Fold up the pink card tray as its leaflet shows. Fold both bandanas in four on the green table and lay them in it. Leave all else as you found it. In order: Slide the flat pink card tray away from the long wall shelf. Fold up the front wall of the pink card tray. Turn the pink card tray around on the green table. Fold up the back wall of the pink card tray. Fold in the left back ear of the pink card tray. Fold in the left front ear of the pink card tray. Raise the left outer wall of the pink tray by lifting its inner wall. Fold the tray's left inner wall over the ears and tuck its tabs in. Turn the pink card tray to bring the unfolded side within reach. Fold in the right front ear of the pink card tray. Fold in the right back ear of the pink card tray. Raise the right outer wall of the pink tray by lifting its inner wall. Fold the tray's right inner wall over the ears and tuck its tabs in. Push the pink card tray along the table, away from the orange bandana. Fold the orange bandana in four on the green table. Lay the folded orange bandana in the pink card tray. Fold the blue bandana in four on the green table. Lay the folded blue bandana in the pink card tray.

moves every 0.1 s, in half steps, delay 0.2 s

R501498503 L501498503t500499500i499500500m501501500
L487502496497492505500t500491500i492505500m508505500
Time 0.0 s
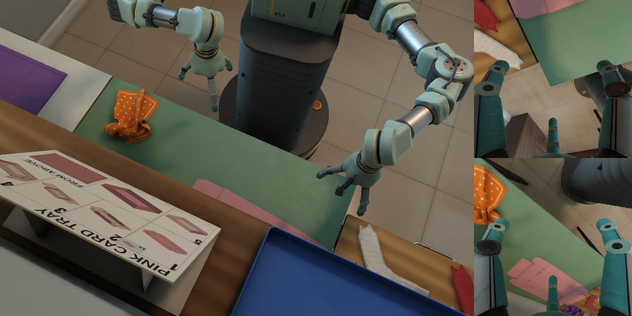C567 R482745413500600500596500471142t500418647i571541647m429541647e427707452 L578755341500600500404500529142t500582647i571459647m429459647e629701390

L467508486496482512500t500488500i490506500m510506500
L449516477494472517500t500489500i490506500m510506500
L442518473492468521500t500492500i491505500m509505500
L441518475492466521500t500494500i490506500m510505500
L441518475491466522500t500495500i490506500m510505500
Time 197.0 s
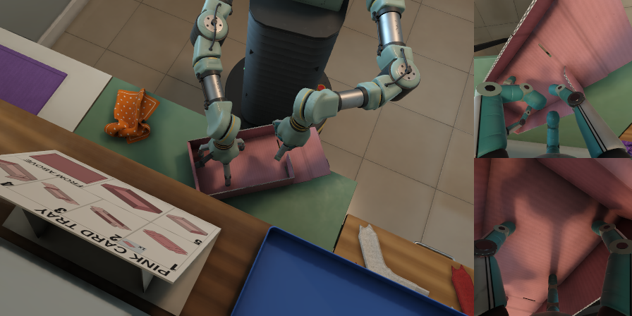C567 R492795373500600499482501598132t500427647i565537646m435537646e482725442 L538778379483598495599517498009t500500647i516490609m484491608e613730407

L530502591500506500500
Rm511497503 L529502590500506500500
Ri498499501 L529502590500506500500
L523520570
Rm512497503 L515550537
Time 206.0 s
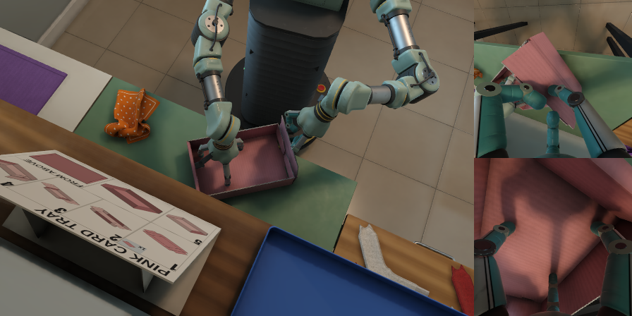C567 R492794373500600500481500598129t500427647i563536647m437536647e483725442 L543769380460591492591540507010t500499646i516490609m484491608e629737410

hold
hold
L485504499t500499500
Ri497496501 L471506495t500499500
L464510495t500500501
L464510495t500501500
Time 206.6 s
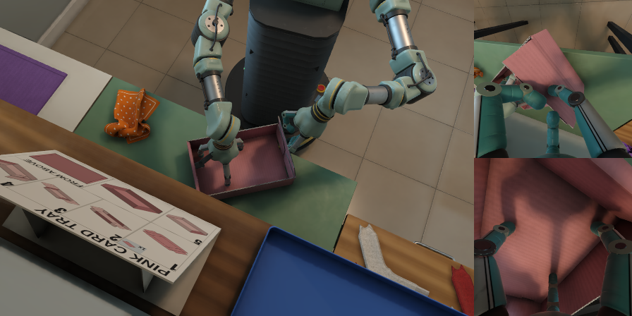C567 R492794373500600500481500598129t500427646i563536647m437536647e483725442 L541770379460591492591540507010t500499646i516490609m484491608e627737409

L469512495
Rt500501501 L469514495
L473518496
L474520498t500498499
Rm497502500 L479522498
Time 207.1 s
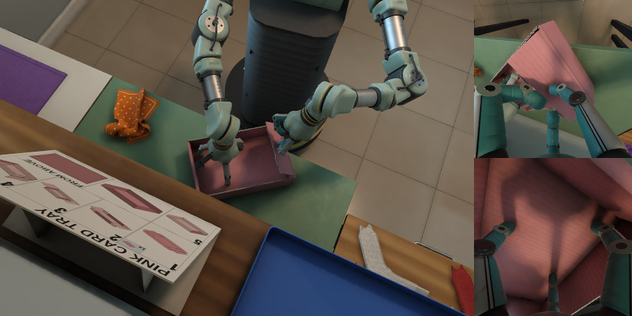C567 R492794373500600500481500598129t500427647i563536647m437536647e482725442 L534772378460591492591540508010t500501647i516490609m484491608e619738409

Rt500501500 L481522497
L486520497t500499500
L489516499t500500501
Ri498496501 L493510501
L497502501
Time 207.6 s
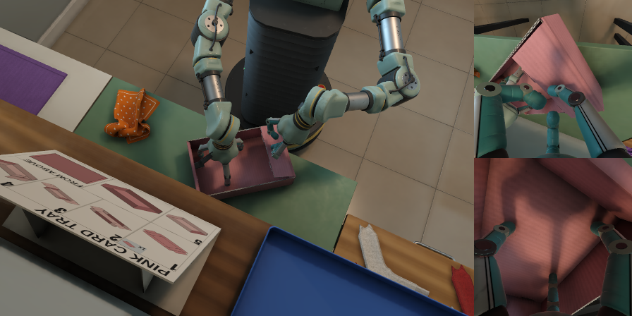C567 R492794373500600500481500598129t500427647i563536647m437536647e482725442 L531776377460591492591540507010t500498645i516490609m484491608e616740409

L508486502t500502501
L522468504
L540462509t500503502
Rm497502499 L556464513t500504502
L573476514t500504502
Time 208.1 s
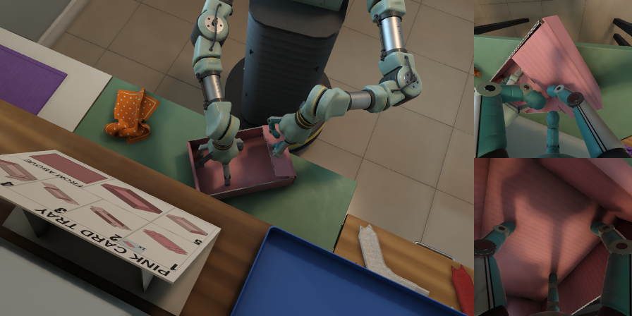C567 R492794373500600500481500598129t500427647i563536646m437536647e483725442 L533774378460591492591540507011t500498646i516490609m484491608e617740409

L583482517
L585488518t500502501
Ri499497501 L581488516
Ri499497502 L573480514t500499500
Rm496502500 L565468513t500498499
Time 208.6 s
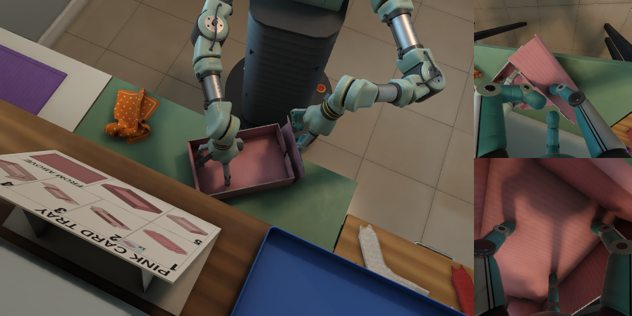C567 R492794373500600500481500598129t500427647i563536646m437536646e482725442 L550769381460591491591541507010t500502648i516490609m484491608e633737411

L555452512
R499526506m498501500 L544444511
Ri499497501 L526458506
Rm501499500 L510478503
Rt500500501m502499501
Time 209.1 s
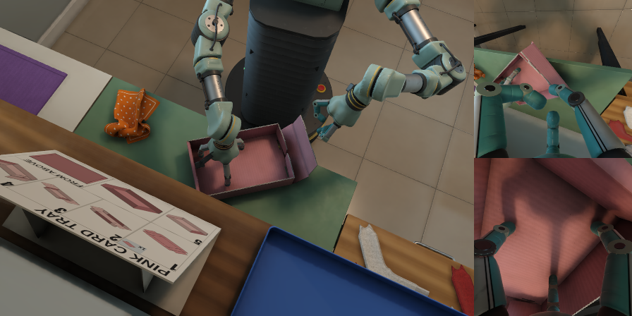C567 R492794373499600500481500598132t500427647i563536647m433539646e482725442 L564760384460591491591541507009t500500647i516490609m484491608e646733415

hold
Ri499497500m503498501
hold
Rt500499499m504497501
Rm505497502
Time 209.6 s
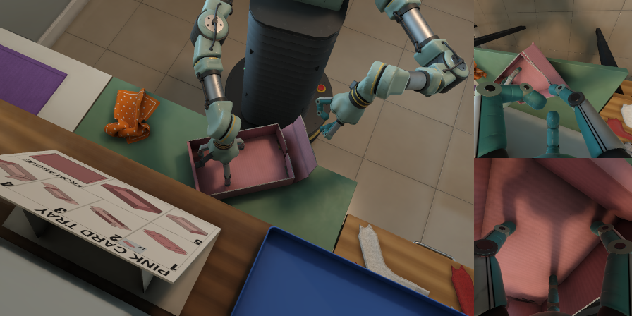C567 R492794373499600499481501598132t500428647i563537647m434539646e482725442 L565759384460591492591540507009t500500647i516490609m484491608e647731415

Rm506496502 L496500498
hold
Rm507495502
hold
Rm508495503
Rt500500501m509494503
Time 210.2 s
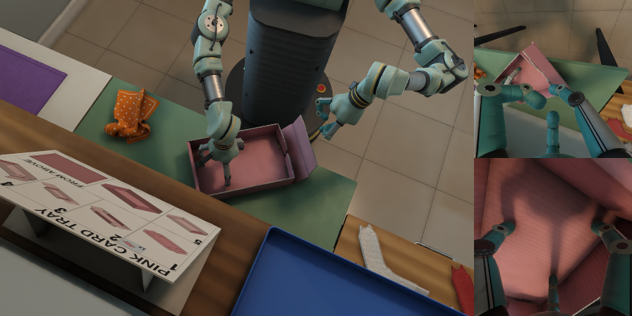C567 R492795373499600500481500598133t500427646i564536646m434538645e482725442 L565759384460591492591540507009t500500647i516490609m484491608e647732415

Lt500504501i501500503m499499504
Ri499497502m510494503 Lt500524507i508496521m491495522
Rm510493504 Lt500548508i529484537m471483537
Rm511493504 Lt500567501i544475534m456475534
Ri498498501m511493503 Lt500559494i547473518m454473518
hold
Rm510493502 Lt500517494m485491498
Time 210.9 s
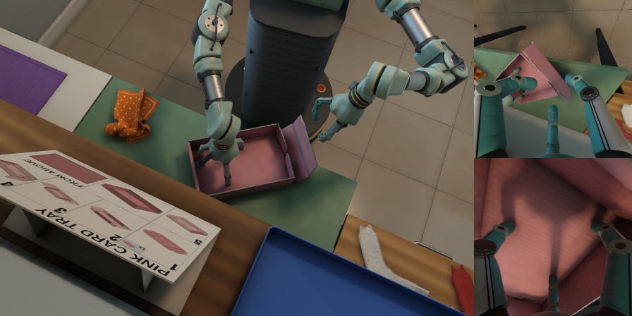C567 R492794373500600500481500598132t500426647i564536647m435538646e482725442 L565759384460591492591540507074t500543655i539477643m461477643e647732415

Rm511493502 Lm495497499
Ri497498501
L498498499496508498500t500492500i493504500m508505500
Rt500501500m510494503 L498498499490520497500t500486500i490506500m511506500
Ri497499501 L500498500486532497500i490506500m510506500
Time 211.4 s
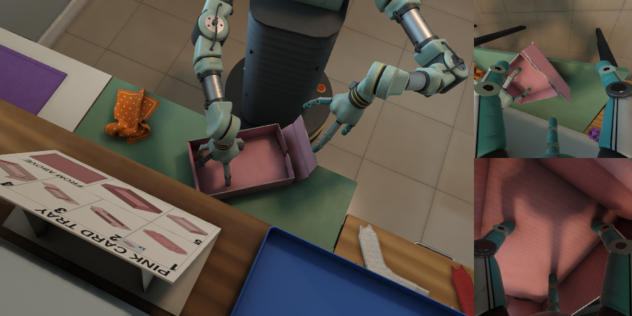C567 R492794373500600500481500598131t500426647i564536647m437536646e482725442 L565759384460591492591540507142t500581647i570459647m429459646e647732415

Rm509495503 L502500501484538496500t500492499i491505499m509505499
Rt500502501 L502500501484540496500t500495500i491505500m510506500
Ri496499502m508495503 L502500501483540494500t500496500i490505500m510506500
Ri496499502 L502502501483540494500t500495500i490506500m511506500
Ri496499501 L504502502484540496500t500494500i490506500m510506500
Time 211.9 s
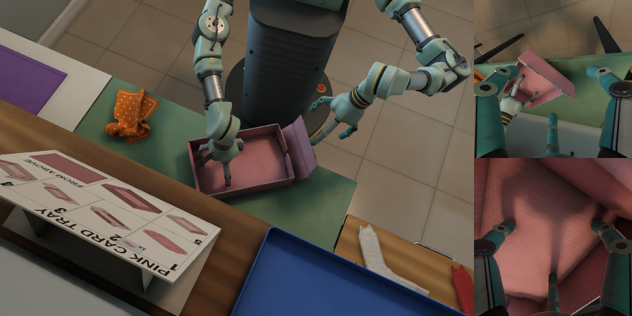C567 R492794373500600500481500598130t500426646i564536647m438536647e483725442 L565759384460591492591538482114t500566647i556468647m445468646e648730415

L504502500484540496500t500492500i490506500m510506500
Rt500502500 L506502501484540496500t500492500i490506500m510506500
Rm507496502 L507502499482540496500t500491500i490506500m510506500
Ri496499501 L506502501485538495500t500491500i490506500m510506500
L506502501485538495500t500491500i496503500m504503500
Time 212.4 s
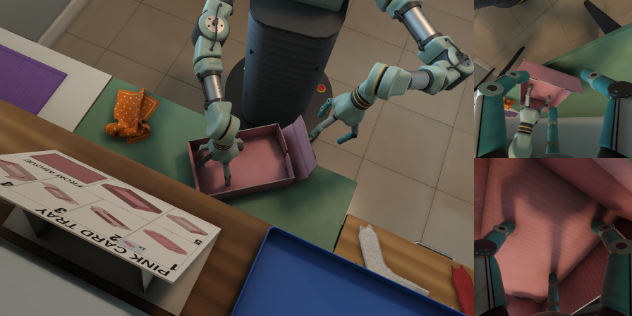C567 R492794373500600500481500598130t500426647i564536647m438536647e483725442 L566760384461592492581530450085t500556647i542476647m459476647e649728416

L506502501484540496500t500489500i495503500m504502500
Rt500503501 L507502499482540496500t500488500m502501500
L507502499484540496500t500497500i494503499m506503499
Ri495499502 L507502499485538495500t500490497i483509495m516509495
Rm506497502 L506502501485540495500t500497499i496502499m503502499
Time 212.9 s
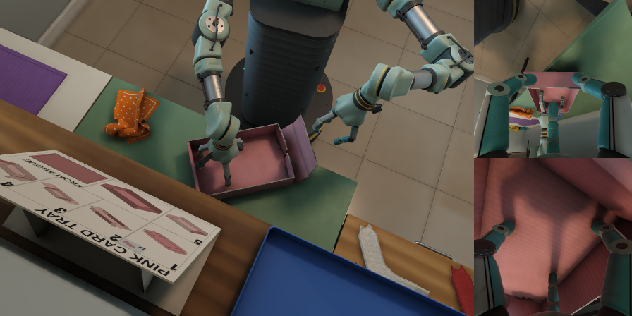C567 R492794373500600501481500598130t500426646i564536646m438536647e483725442 L569761384462592492559518422059t500539647i532482647m468482647e652727417

Rm506497501 L506502501484540496500t500487498i490506497m510506497
L504502500484540496500t500501501i509495502m491495502
Ri495499501 L504502500484540496500t500502501
L504500500485540495500
L504502500485540495500m496498501
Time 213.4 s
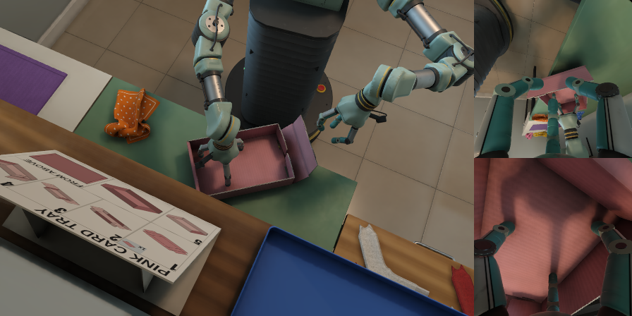C567 R492794373500600500481500598130t500427647i564537647m437536647e483725442 L570761384462592492535507407039t500530645i522487644m478487644e653726418

Rm506497502 L504500500484538496500
Rt500503501 L502500501484538496500
Rm505497502 L500500500484540496500
L499500502485540495500
Ri494499502 L497500501485540495500
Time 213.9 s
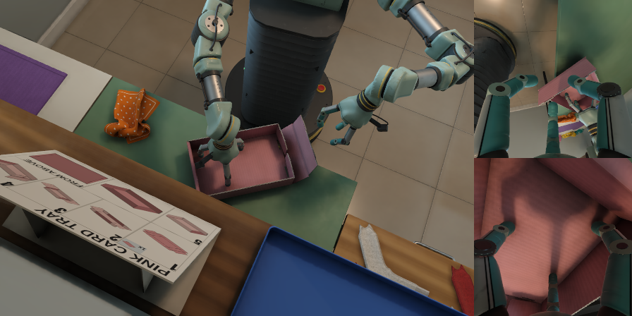C567 R492794373500600500481500598130t500427647i564537646m437536646e482725442 L572762384463593492501492400055t500535646i531482646m469482646e654724418

Rm505498502 L497500501485540495500
L497504501484540496500
L497508501484540496500
Rt500503500i495498502 L496512500484540496500
L496516500487540496500
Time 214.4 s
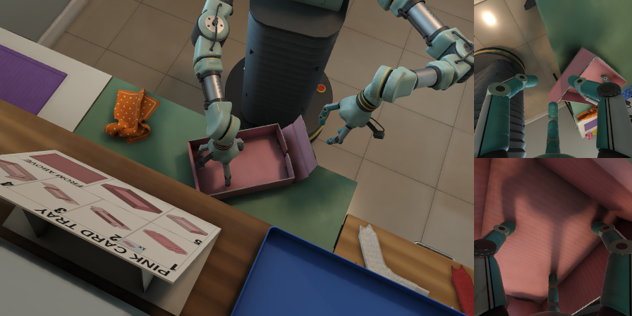C567 R492794373500600500481500598130t500427647i563537647m437536646e483725442 L572762384464593493472482406055t500535646i531482646m469482646e654723418

L494520499487540496500
L494522499485540495500
L494524499484540496500
L495524502484540496500
Rt500503501i494497501 L496524500486540497500
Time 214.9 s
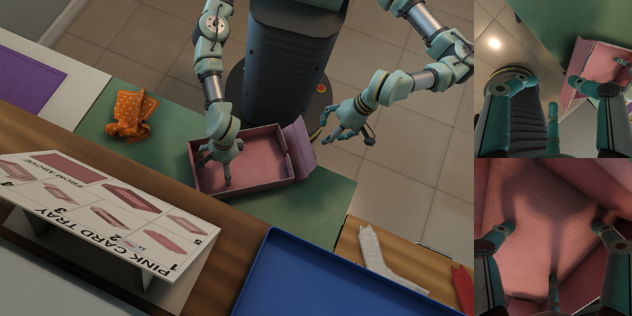C567 R492794373500600500481500598130t500427646i563537647m437536647e483725442 L571767384465593493444473422055t500535646i531482646m469482646e654723418

Rm504498502 L496524500487540496500
L496522500487540496500
L495520502485540495500
L496518500484540496500
L496514500486540497500
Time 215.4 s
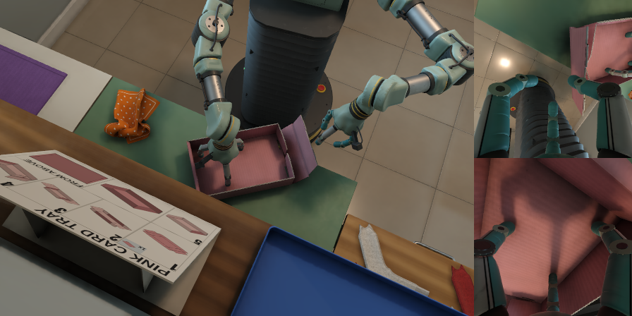C567 R492794373500600500481500598130t500427646i563537646m437536647e483725442 L571772383466594493421467448055t500535646i531482646m469482646e653725418

Ri494497502 L496510500487540496500
L497504501488532496500
hold
Rt500503501m504499501
hold
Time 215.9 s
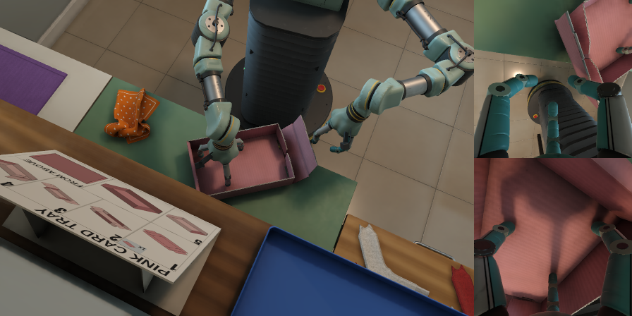C567 R492794373500600500481500598130t500427646i563537646m437536647e483725442 L570776383466594493409466478055t500535646i531482646m469482646e653725417

Rt500503502 L497498501500500500500
hold
L489498499
Ri494497503m503499502 L475496496
L461492494
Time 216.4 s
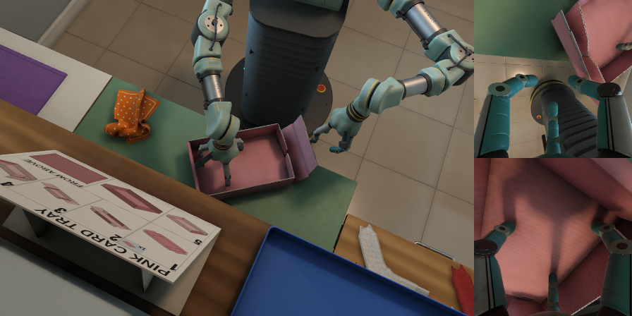C567 R492794373500600500481500598130t500427647i563537646m437536647e482725442 L570776383466594493408466481055t500535646i531482646m469482646e653725418

L453486492
Ri494496502m503500501 L449484490
Rt500502500 L446484491
L445488490
L445492490
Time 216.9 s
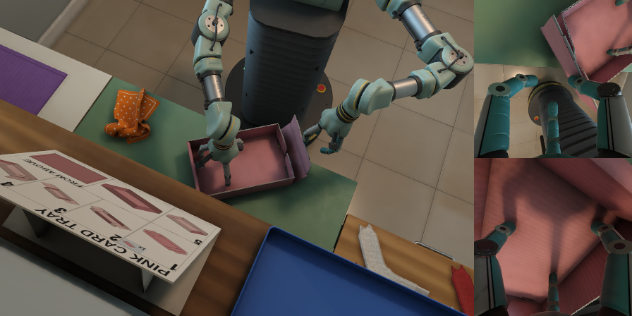C567 R492794373500600500481500598129t500427648i563537647m437536647e483725442 L561774382466594493408466481055t500535646i531482646m469482646e646724414

Ri494496501 L446500491t500501500
Rt500502500 L448504492t500501501
L450512493t500502501
Rm502500500 L453516492
Rt500502500 L456522494
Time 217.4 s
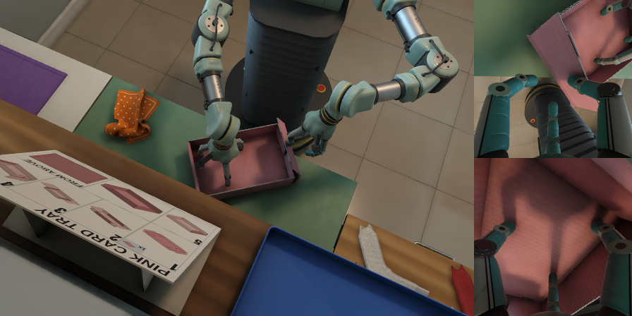C567 R492794373500600500481500598130t500427647i563537647m437536647e483725442 L549773379466594493408466481055t500535646i531482646m469482646e635723410

L462524495
L472526497
L479526496
L487520498
hold
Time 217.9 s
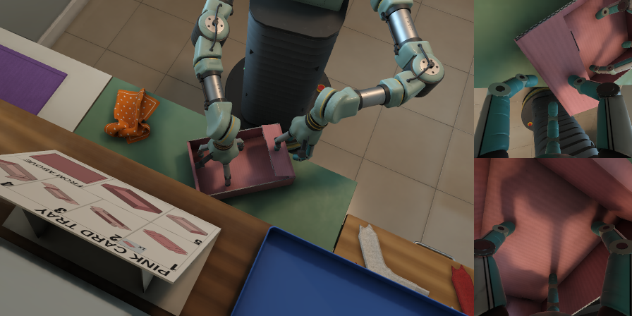C567 R492795373500600500481500598130t500427646i563537646m437536646e483725442 L541778378466594493408466481055t500535647i531482646m469482646e626726408

R499526506
Ri494496502m502500502
Lt500502500
L497502501
Rt500502501 L497504501
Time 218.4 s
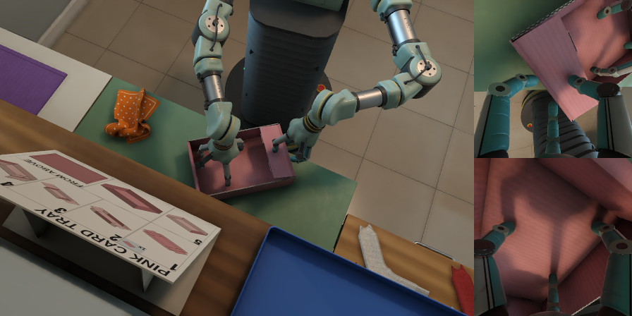C567 R492795373500600500481500598130t500427646i563537646m437536646e483725442 L540780377466594493408465481055t500535647i531482646m469482646e625727408

Rm502501501 L495508502
L495512502501500498500
Rt500503501i494496502 L495514502
L496514500t500502501
L497514501500500496500
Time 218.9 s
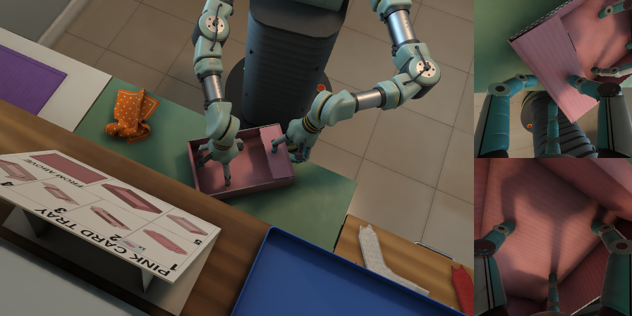C567 R492794373500600500481500598130t500427646i563537646m437536647e483725442 L540781377466594493408465481056t500536646i531482646m469482646e625728408

L497514501501500494500i500501501
L497512501502500492500
L497512501503500490500
Rm501501500 L497512501501500489500t500500501
L497512501502500487500t500499500
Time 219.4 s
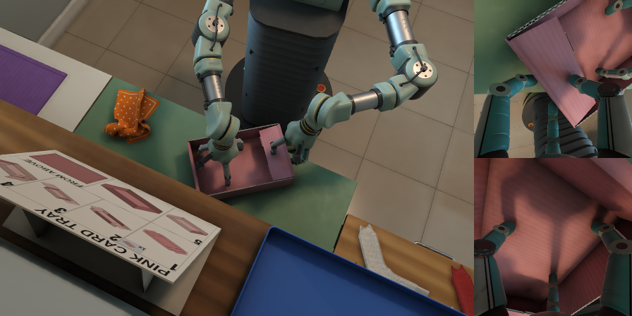C567 R492794373500600500481500598130t500427647i563537646m437536647e483725442 L540784377469595494407469480057t500537647i531481647m469482646e623729408

Rt500502501 L497508501
Ri493495502
hold
Li499501499
hold
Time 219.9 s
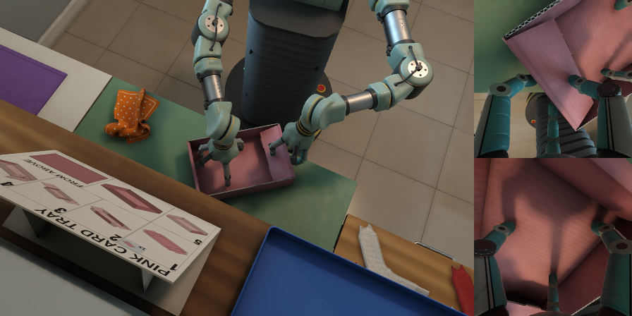C567 R492794373500600500481500598130t500427647i563537646m437536646e483725442 L540786377475597495406474480056t500536647i531482647m469482646e619728408

hold
Ri493495503 L498506499501502494500i500501500
L500512500504502488500
L498514499504502484500
Rm501502501 L500516500504500482500
R499528506 L499516502503500481500
L501514503503500481500
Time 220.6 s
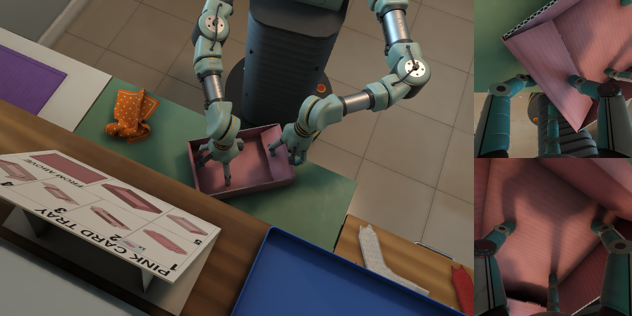C567 R492794373500600500481500598130t500427647i563537647m437536646e483725442 L540787377479598496404479481055t500536647i531482646m469482646e616727407

Ri494495502 L502514501503500481500i500499500
L503510499504500482500t500499500
Ri494495501 L502508501503500486500
hold
hold
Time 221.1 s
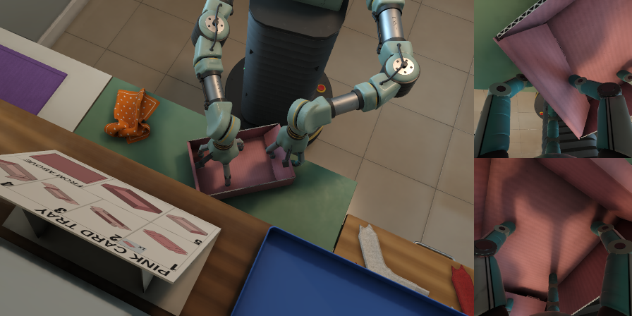C567 R492794373500600500481500598130t500427647i563537647m437536647e483725442 L540789377492600498402492481056t500537647i531482647m469482646e609724407

hold
Rt500501500 L506504501502498496500i496503500m504502500
L508506502503496495500t500499500
L508506502504496493500t500499500
L506506501502498492500t500499500i496502500m504502500
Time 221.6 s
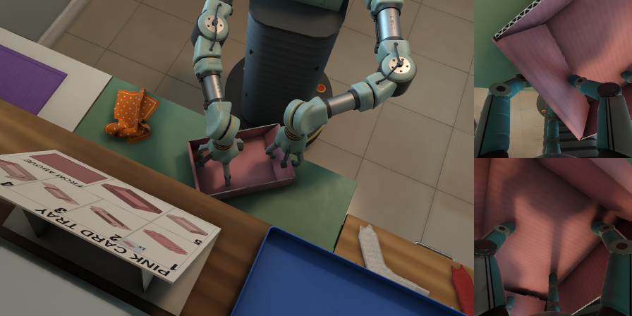C567 R492794373500600500481500598130t500427647i563537646m437536647e483725442 L541790377495600499402495481055t500537647i530482647m469483646e607724407

L506508501i496502500m504502500
L504508500501500494500i496502500
Ri494495502m500502500 Li496502500m504502500
L502504501t500499500i496502500m504502500
Li496502500m504502500
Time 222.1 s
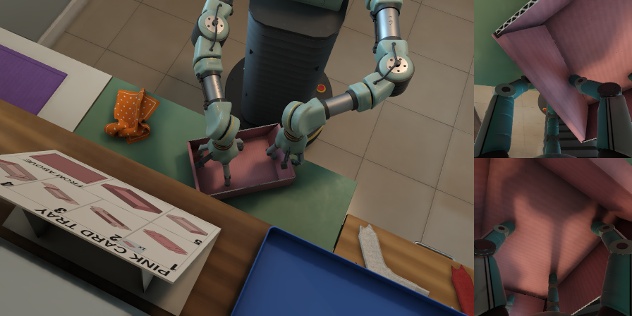C567 R492794373500600500481500598130t500427647i563537646m437536647e483725442 L542791378499600500402499479046t500537647i524486647m475486646e605723407

Li496503500m504502500
Lt500499500i496503500m504502500
Li496503500m504502500
Ri494495502 Li496502500m504502500
Ri494495503 Lt500499500i496502500m504503500
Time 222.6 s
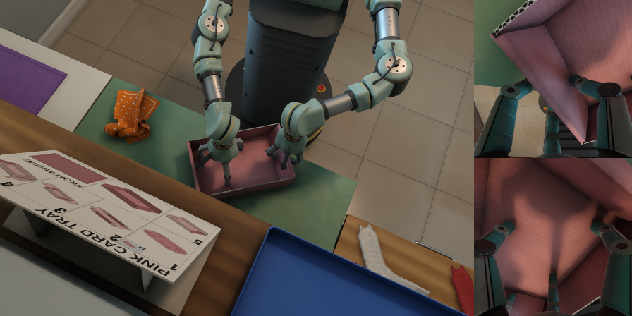C567 R492794373500600500481500598130t500427647i563537646m437536647e483725442 L542792378500600500402500479038t500537647i519489647m481488646e605723407

Li496502500m504503500
Rm501502500 Li496502500m504503500
Li495502500m504502500
Li495503500m504502500
Li495503500m504502500
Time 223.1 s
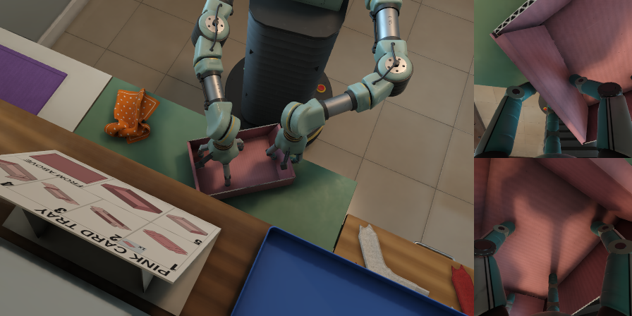C567 R492794373500600500481500598130t500427647i563537647m437536647e483725442 L542792378500600500402500479030t500538647i514492647m486492646e605723407

Li495503500m504503500
Rm501502501 Li495504499m504503500
Li494504499m500501500
Lt500489497i488508492m511507493
Ri495495502 Lt500479493i478514482m521513483
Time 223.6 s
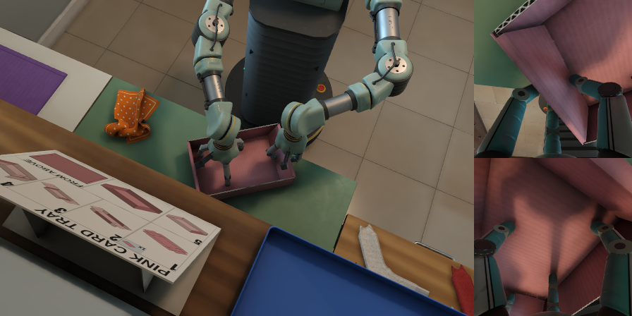C567 R492794373499600500481500598130t500427647i563537647m437537646e483725442 L542792378500600500402500479024t500538647i508494648m490494647e605723407

Lt500471489i472518474m529517475
Ri495495501 Lt500476491
Lt500476491i473517475m528516477
hold
hold
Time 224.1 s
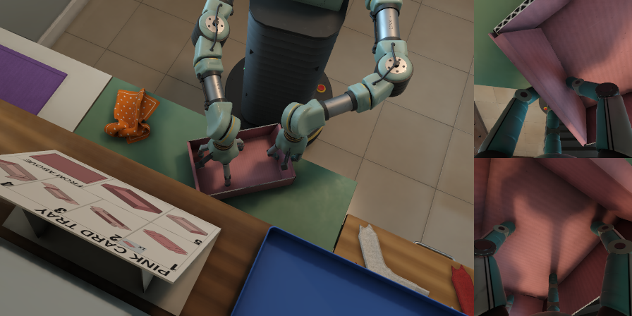C567 R492794373500600500481500598130t500427647i563537647m437537647e483725442 L542792378500600501402501479013t500531645i504497645m494496645e605724407

Rm500502501 Li472517475
hold
hold
L498496499499500506500
Rm500502500 L500494500497500510500
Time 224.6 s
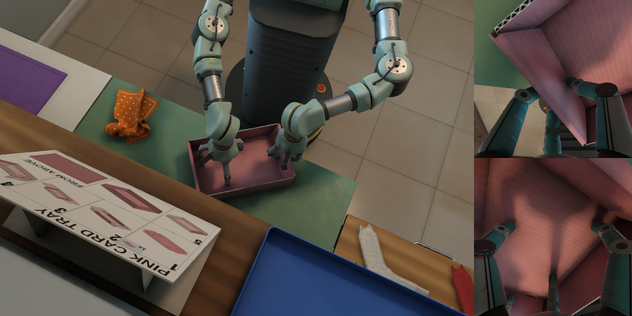C567 R492794373500600500481500598130t500427647i563537646m437537647e483725442 L542792378500600501402501479012t500531645i504496645m494496645e605724407

L500494500497500514500
L500492500496500513500t500477490m528516476
Rt500501501 L497492501498500513500
Rm500502500 L497492501497500510500
Ri495494502
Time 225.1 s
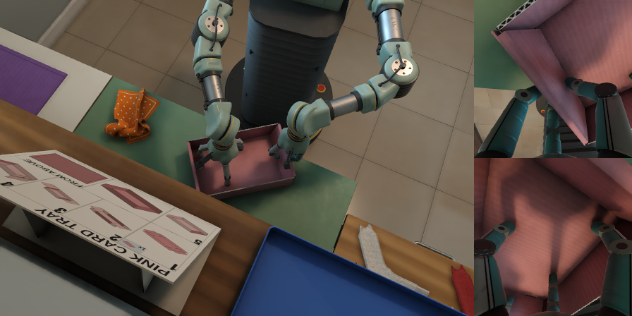C567 R492794373500600500481500598130t500427647i563537646m437537647e483725442 L543792378494600499402494479012t500530645i504497645m494497645e610725407

Li471518474
hold
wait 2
L496494500500500500500
L496496500502500496500
Rm500501500 L496498500503500490500
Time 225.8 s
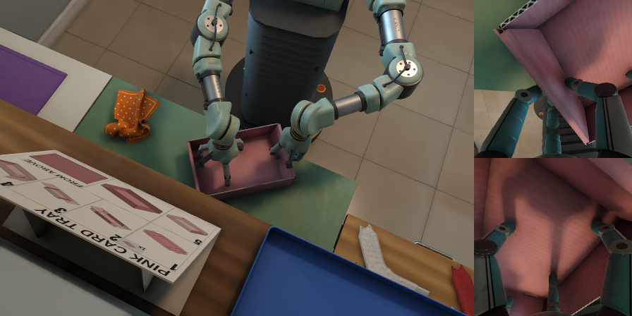C567 R492794373500600500481500598130t500427647i563537646m437537647e482725442 L543792378490599498403490479012t500530645i504497646m494496645e612726407

Rt500500499 L496502500503500486500
L496504500504500484500
L496508500503500486500t500478491
Rt500501500m500502500 L497510501502500487500
L497512501503500490500
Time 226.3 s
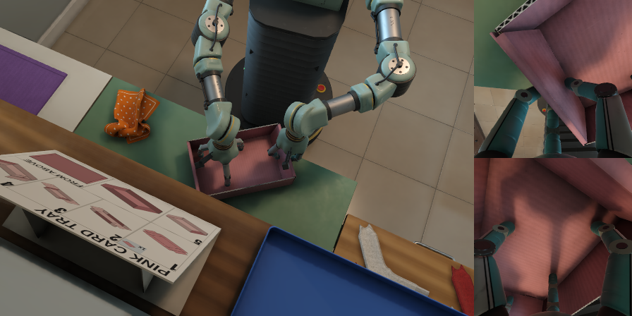C567 R492795373500600500481500598130t500426646i563536646m437536646e483725442 L542792378498600500402498479011t500529645i504496646m494496645e607724407

Rt500502501 L500514500502500492500
L500514500
R500528504i495496502
hold
Rm500503500
